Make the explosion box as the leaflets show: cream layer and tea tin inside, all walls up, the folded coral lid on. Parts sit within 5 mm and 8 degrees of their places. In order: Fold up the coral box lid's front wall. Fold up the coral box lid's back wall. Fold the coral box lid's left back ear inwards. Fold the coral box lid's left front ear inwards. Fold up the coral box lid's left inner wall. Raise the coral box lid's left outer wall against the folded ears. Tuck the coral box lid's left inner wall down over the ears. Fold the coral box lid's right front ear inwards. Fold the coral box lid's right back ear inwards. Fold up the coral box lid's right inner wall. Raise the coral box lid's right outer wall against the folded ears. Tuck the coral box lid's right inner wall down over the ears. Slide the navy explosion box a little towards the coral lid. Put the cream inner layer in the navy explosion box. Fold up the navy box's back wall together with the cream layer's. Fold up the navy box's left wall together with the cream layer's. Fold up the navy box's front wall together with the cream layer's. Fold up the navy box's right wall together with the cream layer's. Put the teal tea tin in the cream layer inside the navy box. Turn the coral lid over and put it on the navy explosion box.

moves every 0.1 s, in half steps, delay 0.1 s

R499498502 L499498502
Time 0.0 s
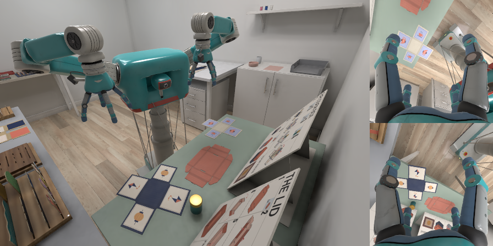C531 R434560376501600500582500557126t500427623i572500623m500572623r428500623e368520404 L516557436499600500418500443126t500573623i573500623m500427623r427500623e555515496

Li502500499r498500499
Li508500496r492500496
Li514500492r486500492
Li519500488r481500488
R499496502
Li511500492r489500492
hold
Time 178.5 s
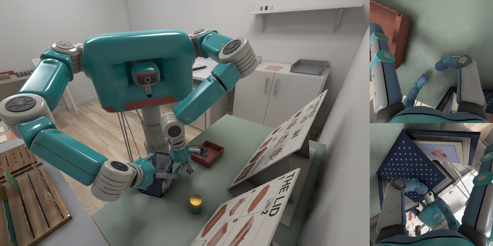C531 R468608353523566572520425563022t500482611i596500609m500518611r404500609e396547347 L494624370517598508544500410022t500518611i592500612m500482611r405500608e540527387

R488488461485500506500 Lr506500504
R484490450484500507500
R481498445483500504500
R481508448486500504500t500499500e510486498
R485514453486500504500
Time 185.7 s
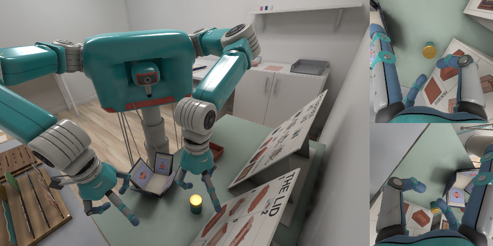C531 R451596318514598515565480573029t500479611i596500609m500521611r404500609e384519343 L503597330500600501589500546047t500530620i587500616m500470621r410500614e540518387

Lt500532500i491500504m500468500r514500507
Lt500517497m500480497r508500504
Lt500507498i501500499
Li503500498
L500498503t500498499i498500498m500502499r504500500
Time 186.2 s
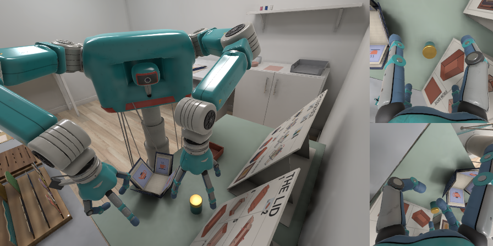C531 R451596318514598515565480573029t500479611i596500609m500521611r404500609e384519343 L503597330500600501589500546126t500572623i572500625m500427624r427500623e540518387

L497506503t500495501i495500500m500506501r507500502
L497514503t500497500i498500498m500503499r503500500e494504498
L497518503t500497500i499500498m500503499r504500499
L497518503t500497499i499500498m500503499r503500499
L496518505t500496500i497500499m500504500r504500500
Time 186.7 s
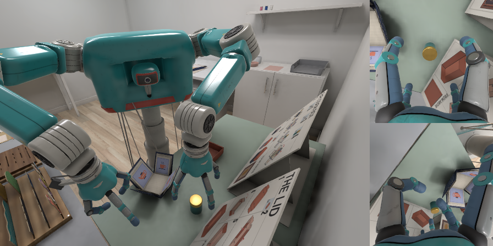C531 R451596318514598515565480573029t500479611i596500609m500521611r404500609e384519343 L502601330500600501589500546121t500567623i567500624m500433623r433500623e539519386

L498518506t500497500i496500500m500505500r505500500
L499518504t500496500i495500500m500505500r505500500
L497518503t500493500i495500500m500505500r504500500
L497518503t500497500i496500500m500505500r504500500
L497516503t500495500i495500500m500505500r505500500
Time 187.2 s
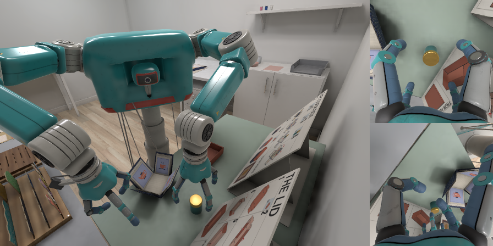C531 R451596318514598515565480573029t500479611i596500609m500521611r404500609e384519343 L502607331500600501589500546106t500560623i561500623m500440623r440500623e538523386

L497516503t500494500i495500500m500505500
L499516504i495500500m500505500r505500500
L500514503t500493500i495500500m500505500r505500500
L499512502498502499500t500496500i495500500m500505500r505500500
L499512502t500493500i495500500m500505500r505500500
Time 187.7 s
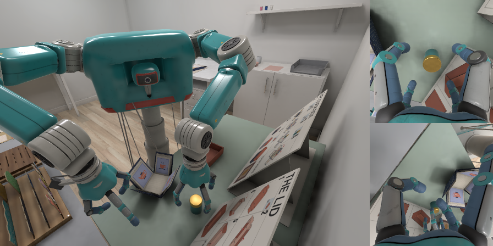C531 R451596318514598515565480573029t500479611i596500609m500521611r404500609e384519343 L501612331500600500589500546091t500552623i554500623m500447623r446500623e538526386

L500512503t500493500i492500500m500505500r508500500
L500512503t500493500i495500500m500505500r505500500
L499514502t500494500i492500500m500505500r508500500
L499512502t500495500i495500500m500505500r505500500
L500512500t500496500i495500500m500505500r505500500
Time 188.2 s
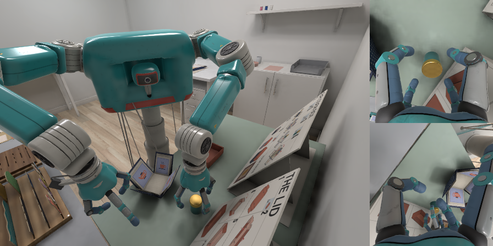C531 R451596318514598515565480573029t500479611i596500609m500521611r404500609e384519343 L501616332500600500589500545075t500542623i545500623m500454623r455500623e537530386

L500512500t500495500i495500500m500505500r505500500
L499512502i495500500m500505500r505500500
Li495500500m500505500r505500500
L500500503i499500500m500501500r501500500
Lt500495499i494500499m500506499r506500499
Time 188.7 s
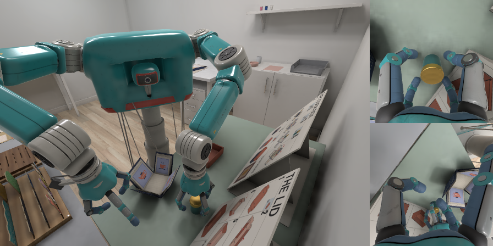C531 R451596318514598515565480573029t500479611i596500609m500521611r404500609e384519343 L501619331500600500589500545063t500537623i539500623m500461623r462500623e536532386

Lt500497500i496500500m500503500r504500500
L499496502t500489500i489500500m500511500r511500500
Lt500489500i489500500m500511500r511500500
Lt500488500i488500500m500512500r512500500
Lt500495500i489500500m500512500r511500500
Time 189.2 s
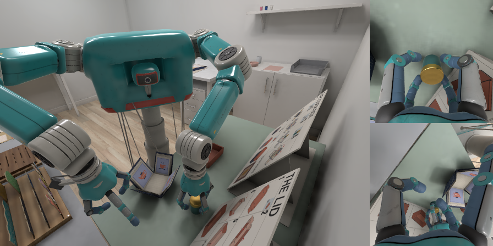C531 R451596318514598515565480573029t500479611i596500609m500521611r404500609e384519343 L501619331500600500589500545041t500525623i528500623m500471623r472500623e536532386

Lt500496500i495500500m500504500r505500500
Lt500499499i499500499m500502499r502500499
Lt500495498i494500497m500506497r507500497
Lt500492496i488500495m500512495r513500494
L499496502t500490496i486500494m500514494r515500493
